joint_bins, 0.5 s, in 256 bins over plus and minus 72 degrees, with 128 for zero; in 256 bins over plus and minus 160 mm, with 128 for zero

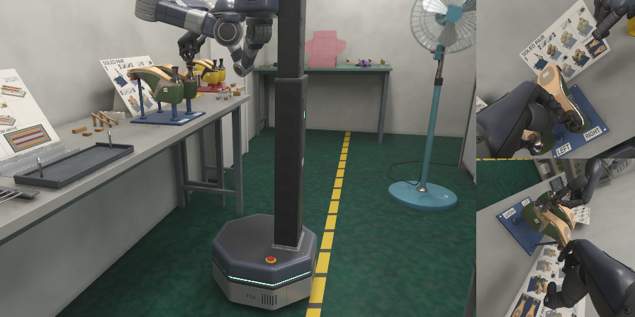R joints 52 58 -33 112 85 -106 -59, 435 -215 1123, 50 0 -87, 0 100 0, 27, tips 16 17 107, 16 76 107, 6 44 74, -10 40 66, -21 39 60. L joints 14 109 -77 121 77 -100 104, 351 -4 1109, 1 -3 -100, -100 3 -1, 0, tips 15 -43 123, 23 -49 125, 5 -48 123, -10 -43 56, -22 -42 51. Torso joints 602. Base. Camera -396 1522 1203, 31 -89 -32, -95 -32 -3

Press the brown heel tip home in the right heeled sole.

128 128 128 128 128 128 128 73 128 128 128 128 128 128 128 128 128 128 128 128 128 128 128 136 123 130 134 122 136 124 0 128 128 128 128 128 128 128 128 128 128 128 128 128 128 127 128 128 128 128
